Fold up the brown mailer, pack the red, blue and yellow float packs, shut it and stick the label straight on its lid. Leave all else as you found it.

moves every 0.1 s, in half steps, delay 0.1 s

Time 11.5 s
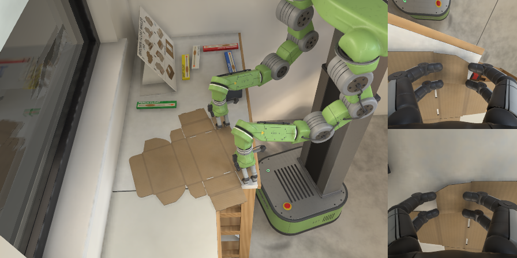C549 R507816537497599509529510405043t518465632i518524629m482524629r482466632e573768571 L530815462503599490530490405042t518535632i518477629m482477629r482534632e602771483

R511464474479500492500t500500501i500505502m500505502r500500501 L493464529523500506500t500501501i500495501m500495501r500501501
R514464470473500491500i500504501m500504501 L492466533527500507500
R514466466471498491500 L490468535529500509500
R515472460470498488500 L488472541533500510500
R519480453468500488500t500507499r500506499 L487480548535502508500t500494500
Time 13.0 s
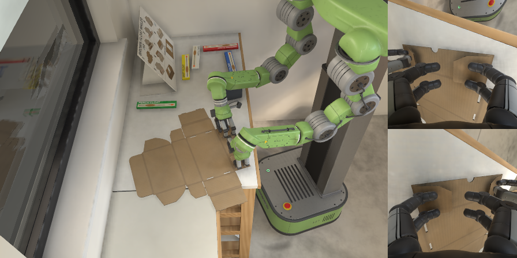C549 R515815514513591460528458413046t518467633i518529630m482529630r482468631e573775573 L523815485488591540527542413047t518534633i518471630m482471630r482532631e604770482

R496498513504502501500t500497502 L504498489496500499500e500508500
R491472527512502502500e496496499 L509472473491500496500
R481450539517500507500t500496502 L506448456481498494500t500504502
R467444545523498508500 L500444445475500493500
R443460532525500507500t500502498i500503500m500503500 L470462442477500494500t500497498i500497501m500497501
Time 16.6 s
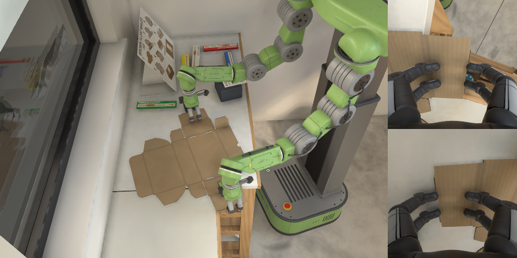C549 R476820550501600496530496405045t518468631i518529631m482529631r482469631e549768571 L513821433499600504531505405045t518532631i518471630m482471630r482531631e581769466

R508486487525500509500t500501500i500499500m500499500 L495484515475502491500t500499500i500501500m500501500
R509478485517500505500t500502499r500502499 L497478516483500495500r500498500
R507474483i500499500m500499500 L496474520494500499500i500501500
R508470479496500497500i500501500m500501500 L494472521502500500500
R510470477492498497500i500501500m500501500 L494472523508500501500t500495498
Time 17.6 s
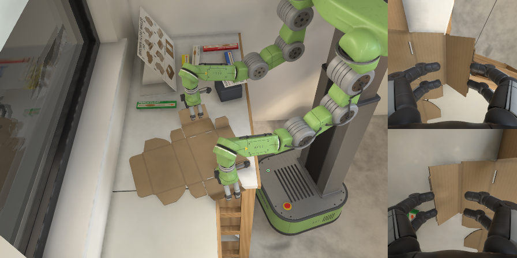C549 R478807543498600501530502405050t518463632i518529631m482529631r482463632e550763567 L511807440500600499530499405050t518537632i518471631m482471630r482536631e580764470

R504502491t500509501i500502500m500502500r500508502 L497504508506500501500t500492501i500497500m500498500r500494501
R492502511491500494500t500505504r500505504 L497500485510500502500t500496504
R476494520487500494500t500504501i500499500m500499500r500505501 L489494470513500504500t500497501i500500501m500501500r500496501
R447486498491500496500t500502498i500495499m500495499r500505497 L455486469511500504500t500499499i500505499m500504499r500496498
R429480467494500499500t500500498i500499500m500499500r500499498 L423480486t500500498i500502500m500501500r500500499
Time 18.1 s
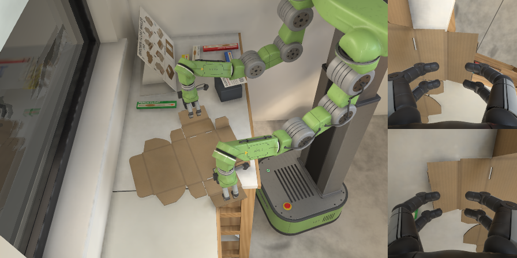C549 R472805543503600493530493405040t518472631i518528630m482528630r482474631e543760568 L506805437498600507530508405042t518529632i518471631m482471630r482527630e575759465

R429494442496500499500t500499499 L409494508504500503500r500502500
R440512430t500499500 L410512524
R457518435497500504500 L428518527i500499500
R472514452 L449514523
R488506475 L475506514
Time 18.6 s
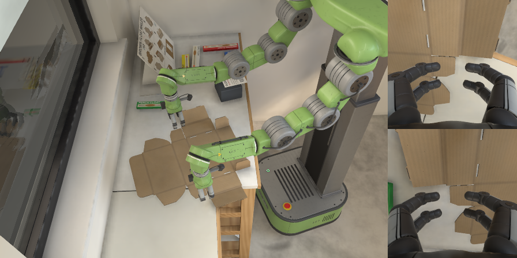C549 R457807527504600492530491405042t518471631i518529631m482529631r482471631e528752559 L484808441498600509530509405042t518529631i518471631m482471630r482529630e558752463

R499500492
L502498502500500502500
hold
hold
hold
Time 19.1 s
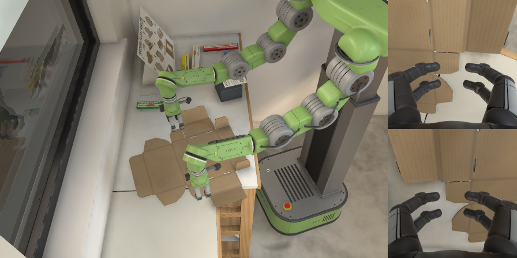C549 R457808526502600491530491405042t518471631i518529631m482529631r482471631e528752558 L483808442497600509530510405042t518529631i518471631m482471630r482529630e557751463

hold
R504526499e500498500 L503526505
R509552498e500508498 L502552509e498506502
R509550498e500514498 L503550507
R505534497 L501534504
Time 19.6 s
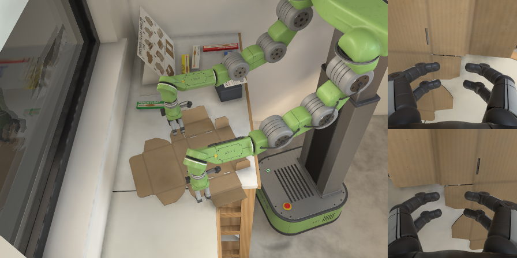C549 R457816525503600491530491405042t518471631i518529631m482529631r482471631e528754558 L483816443497600509530510405042t518529631i518471631m482471630r482529630e557753464

R504528499 L501526504
R502520498 L501520504
R504512501 L504512503
hold
hold
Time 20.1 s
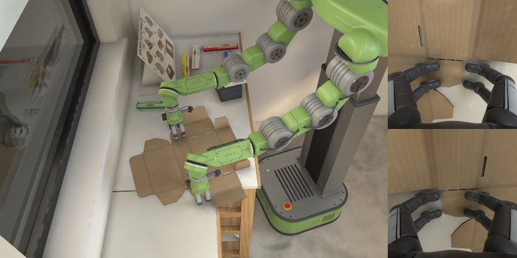C549 R458821525502600491530491405041t518471630i518529631m482529631r482471630e529755558 L483821443497600509530509405042t518529630i518471631m482471630r482529630e557755464

hold
R505502493t500499501 L500502510
R507502485502502500500r500499501 L499502518498500500500
R507500485508502501500 L499500518492500497500
R509498485516500503500 L497496518485500495500r500500501
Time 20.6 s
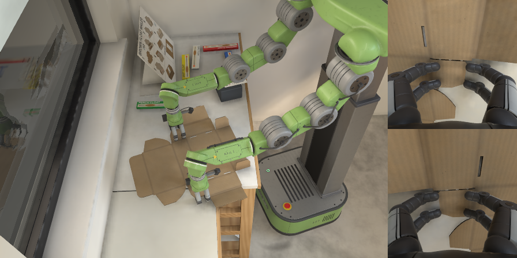C549 R458820523501600494529494405044t518468631i518529631m482529631r482469631e529755556 L482821445498600506530506405045t518531631i518471631m482471630r482531631e557755466

R508492487523500506500 L497490516477502492500
R508484489525500509500t500505499 L497484516475500491500t500495499r500496500
R508474487515500505500t500506498r500505498 L497474516484500497500t500494498r500495499
R509466483502500500500t500505497i500503500m500503500r500503498 L499466518498500500500t500495497i500497500m500497500r500497498
R512462480489500496500 L496462524511500504500r500496498
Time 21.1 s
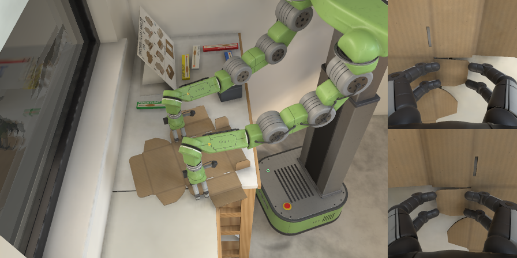C549 R458816521497600509529510405049t518465632i518529631m482529631r482466632e530752550 L482816447503600491530490405048t518535632i518470631m482470630r482534632e555753471

R513462474479498492500t500507497r500505498 L495462530521500506500
R514464470473498491500t500508497r500506498 L492464533527500507500t500493497r500494498
R515468464471500491500t500509497 L491470539531500508500t500492497
R518476459470500488500t500508498r500506499 L490478545533500510500t500492498r500494499
R519484453468500486500t500506499 L487486546533500508500
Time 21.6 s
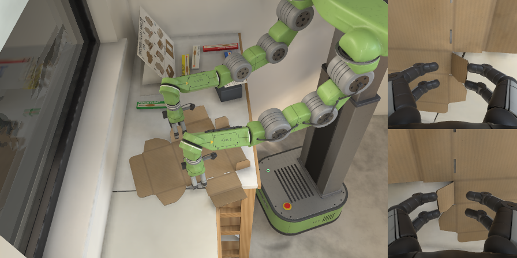C549 R461805513503599486530486406045t518470628i518532631m482532631r482471628e529750553 L479805456495599513529514406045t518529628i518468630m482468630r482529628e556749468

R519494451472500489500 L487494548533500508500
R519502451477500492500t500501501r500498502 L487500550531500508500t500500501r500502502
R518518457485500493500t500499502r500496503 L489514547529500507500t500502502r500504503
R514530468491500496500t500497502r500494503 L493526537525500509500t500503502r500506503
R510538481t500496502 L498534524517500505500t500504502
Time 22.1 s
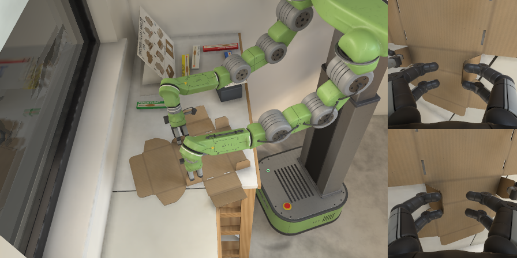C549 R465807500510595470529468410043t519472629i518532631m482532631r482471630e529752552 L475806468488592538528540413044t518528629i518468630m482468630r482529630e557750467

R505538493 L500536512511500504500
R504536499t500497501 L501534506t500503500
R504532501 L503532505t500502500
R504530501t499498501 L502530502t500501500r500502500
R502524502 L502526500498500500500r500502501
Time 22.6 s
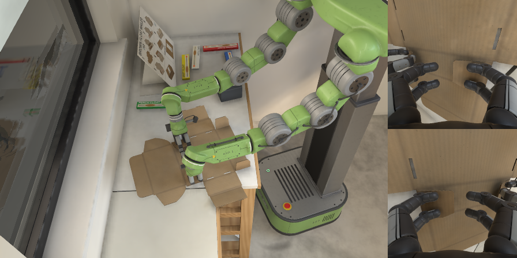C549 R466817499510595469529468410047t518469631i518532631m482532631r482469630e529755552 L474815470487589543527545415047t518531630i518468630m482468630r482531630e556753467

R498490512504502503500t500499501 L506496487494500499500
R495462528509500504500 L513470474489500496500t500503503i500498502m500499502r500501502
R494440544509500506500 L517446460479500494500t500506508i500493510m500493510r500508510
R506436558509500508500 L532440461473500491500t500511514i500491514m500491515r500511516
R534448557514502515500t500500499e510498512 L558442482473500491500t500513512i500485512m500485512r500515512e527524519
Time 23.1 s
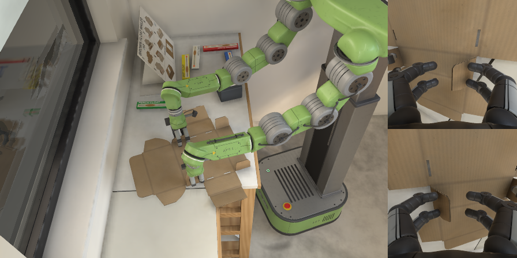C549 R465807507505597475529475408048t518468631i518532631m482532631r482469631e532756555 L478808462491595529529530409061t518538639i518461640m482461640r482541641e558751467

R562460550520502522500e572536517 L582450509475500491500t500515507i500484506m500484506r500515505
R579468547523502529500 L583464538477502492500t500515502i500482502m500482502r500516501
R585472544521502528500 L572476560477502492500t500513500r500512500
R590480539513502527500 L552492581479500492500t500509500r500507500
R595486538503502527500 L532502591483500493500
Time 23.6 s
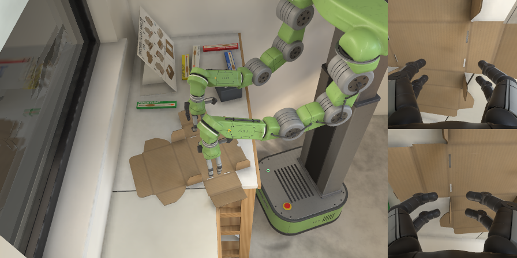C549 R484799520480598491530498405048t518468630i518532631m482532631r482468631e558767562 L497799472496600507530508405105t518560646i518439646m482439647r482561647e573758479

R599490536497502526500 L520506581487500494500
R600490533495500526500 L515504560491500494500m500499500
R585492526494500521500 L510502532
R562494517495500515500
R533498508499500508500
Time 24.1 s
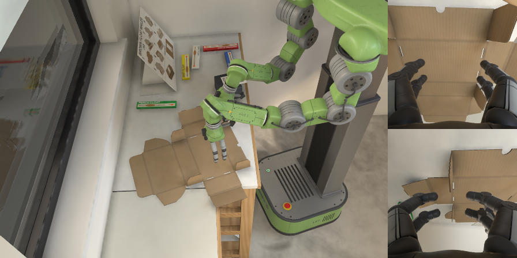C549 R507796528459590487530500405048t518468630i518532631m482532631r482468631e585777578 L501800486500600500530500405107t518562647i518439646m482438647r482562647e575758486

R512500502 L500500498
hold
hold
R496522499497500508500t500502500i500497500m500497500r500503500 L502526500
R492546497496500513500t500508500i500492500m500492500r500508500 L500556500
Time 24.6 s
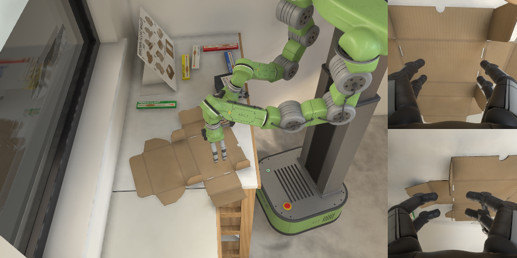C549 R507798528456589486530500405047t518468630i518531631m482531631r482469631e588778580 L500803485500600500530500405107t518562647i518439646m482438647r482562647e575759486

R496548497496500509500t500511500i500489500m500489500r500511500 L498562500
R500536500t500505500i500495500m500495500r500505500 L498552500
R502520500500500502500t500502500i500495500m500495500r500505500 L500542500
R502506500 L502530500
Rt500502500 L502520500
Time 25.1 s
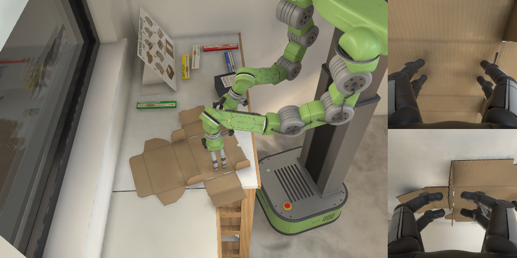C549 R506806528452587485530500405028t518477631i518521631m482521631r482479631e591781582 L500816485500600500530500405107t518562647i518439646m482438647r482562646e576765486

Rt500503500 L502518500
Rt500502499i500495498m500495498r500505498 L502526500
Rt500501500i500498500m500498500r500502500 L502532500i500499501
Rt500504500i500496500m500496500r500505500 L504532499
Ri500496501m500496501r500504501
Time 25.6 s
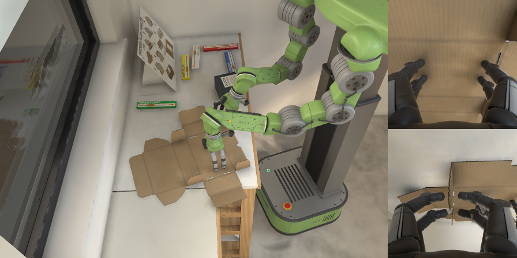C549 R507806528452586485530500405021t518481630i518517630m482517630r482483630e591781582 L500817485499600500530500405108t519563646i518439646m482438646r482563646e575766486

Rt500504500r500504500 Li500498501
Rt500504500i500495500m500495500r500505500 Lr500498501
Rt500504500i500495500m500495500r500505500
Rt500504500i500495500m500495500r500505500
Rt500504500i500495500m500495500r500505500 Lr500498502
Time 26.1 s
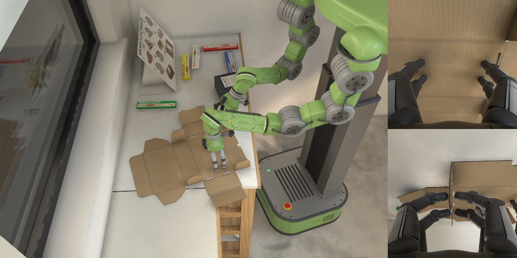C549 R507806528452586485530500405008t518487631i518511631m482511631r482490631e591781582 L500817485499600500530501405108t519562646i518439646m482438646r482563646e575766486

Rt500504500i500495500m500495500r500505500 Lt499499501i500497501
Rt500504500i500495500m500495500r500504500
Rt500504500i500500499r500500499 Lr500497502
Rt500500499i500498499m500498499r500502499
Rt500506496i500489493m500490493r500512493
Rt500512491i500480486m500481486r500520486 Li500496500
Rt500515488i500476481m500476480r500525480 Lr500497501
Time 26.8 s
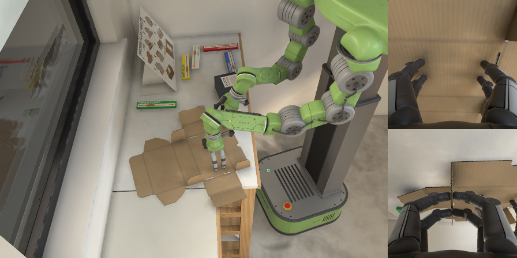C549 R507806528452586485530500405000t518493630i518507631m482506631r482492631e591781582 L500816485499600500530500405108t518562647i518439647m482438646r482562647e576766486

Rt500514489
hold
R494504499503500496500
R486510497505500485500
R477514494509500475500
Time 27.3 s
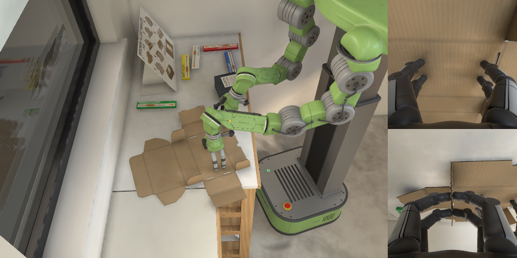C549 R507806528454587485530500405000t518493630i518507630m482506631r482492631e590781582 L500816485499600500530500405108t518562647i518438647m482438646r482562647e575766486

R471516493512500470500
R465516490512500470500 Lt500500499r500498500
R459514490509500473500 Li500496499
R457514490506500479500
R455512490504500489500e460480476 Le508514501
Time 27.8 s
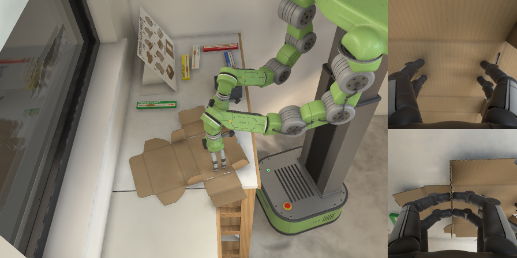C549 R500805525478597493530499405000t518492628i518506629m482506631r482493631e572775569 L499817485499600500530500405109t518562646i518437646m482438646r482563646e575766486

R457512490i500477484
R457512488 Lt501500501r500497502
R457514488 Li500499501
R461518489m500478483r500522483 L506532501r500495502
R465522490 Li500500501
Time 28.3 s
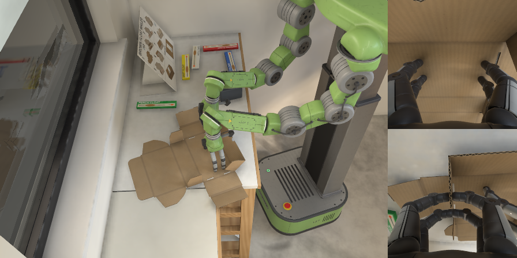C549 R491807523480598494530500405000t518492629i518506629m482504630r482495630e564772565 L499817485499600500530500405111t519563646i518436646m482438646r482564646e575766486

R467524490
R469528492 Lt500499501i500501501
R473530493 Lr500494502
R479528494t500510494i500484490m500485489r500516489 Li500502501
R486516497500500500500t500502499i500496498m500496498r500504498 Lm500501501
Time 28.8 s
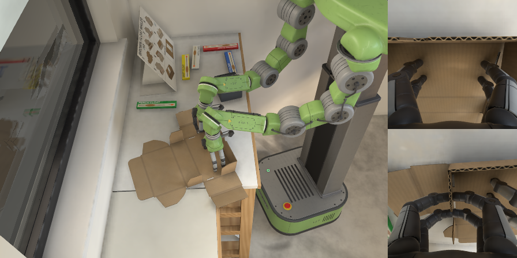C549 R484812520480598494530500405000t518492629i518506629m482504630r482495630e559772563 L499817485499600500530500405111t519562647i518436646m482438646r482564647e575766486

R494506499t500499500i500501500m500500501r500500501
R498500500t500498500m500501500r500499500 Li500503501r500493501
R494496499499500504500t500498500i500502500m500501499r500499499 Li500502501r500495501
R481492494499500508500t500497500i500502500m500502499r500498499 Lt500496501i500507502m500506502r500493502
R464488487495500515500t500493500i500508500m500508499r500492499 Lt500492501i500513502m500512502r500488502
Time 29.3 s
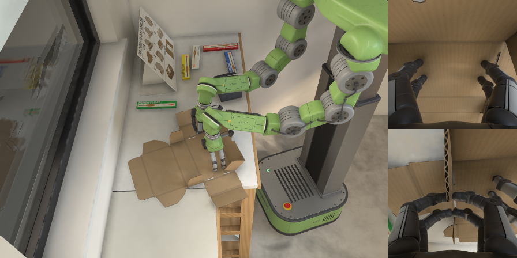C549 R482811520478597493530500404003t518489629i518508629m482507630r482492630e559772562 L499816485499600500530500405111t519563647i518436646m482438647r482564647e575766486

R437482478491500525500t500488501i500513501m500514500r500487500 Lt500490501i500515502m500515502r500485502
R419478475491500529500t500489502i500513501m500515500r500486500
R414486472491500529500i500509501 Lt500491501i500513502m500512501r500487502
R416494472493500525500 Lt500493501i500510502m500508501r500490502
R427498476494500519500t501500500r500498501 Lt500496501i500507501m500505501r500493501
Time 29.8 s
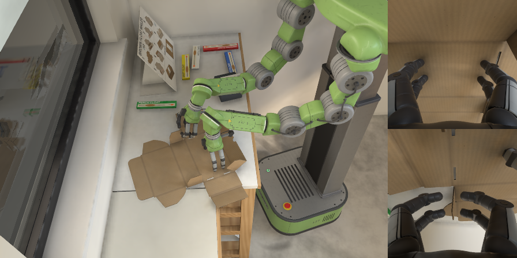C549 R464807514458590487530500404030t518476631i518522630m482523630r482477630e555772560 L499816485499600500530500405108t519561646i518438646m482441647r482563646e575766486

R446500484496500513500 Lt500497501i500506501m500503501r500494501
R471502493497500508500 Lt500498501i500505501m500502501r500495501
Li500504501m500501501r500496501
Ri500501500 Lt499499501i500503501m500500501r500497501
hold
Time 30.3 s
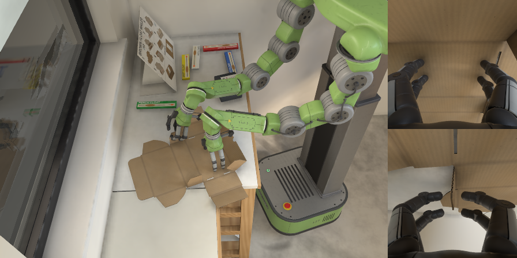C549 R455807512451586485530500405031t519476631i518523630m482524630r482476631e550771558 L499816485499600500530500405108t519562647i518438646m482441647r482563646e575766486

Li500502501
R498502498 Lt500499500m500499500r500498500
R496504497
R494504497
hold
Lt499500501
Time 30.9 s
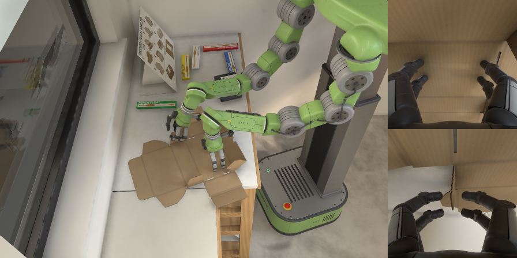C549 R454807511451586485530500405032t519476631i518524630m482524630r482476631e550771558 L499817485499600500530500405108t519561646i518437646m482440646r482562646e575766486

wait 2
R487506492500498502500t500504499i500496500m500496500r500504499
R475510483499496504500t500505498i500494498m500494498r500507497
R471510482499496504500t500502500i500499500m500499500r500502500
R476508485499496504500t500501499i500496499m500496499r500504499
R485506491t500506497i500489495m500489495r500511495
